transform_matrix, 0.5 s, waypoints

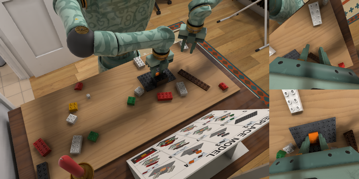R 455 -18 826, 0 0 -100, 1 100 0, 30. L 427 165 869, 0 1 -100, 72 70 1, 32. Base. Camera 872 -371 1470, -50 28 -82, 49 87 0
right matrix: -1.000 0.014 0.001 0.455 0.014 1.000 0.001 -0.018 -0.001 0.001 -1.000 0.826; gripper: 0.030
left matrix: -0.698 0.716 0.002 0.427 0.716 0.698 0.011 0.165 0.007 0.009 -1.000 0.869; gripper: 0.032
base: 0.000 0.000 0.000

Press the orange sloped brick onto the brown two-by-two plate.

right matrix: -1.000 0.014 -0.005 0.455 0.014 1.000 -0.003 -0.018 0.005 -0.003 -1.000 0.825; gripper: 0.041
left matrix: -0.698 0.716 0.002 0.427 0.716 0.698 0.011 0.165 0.006 0.009 -1.000 0.869
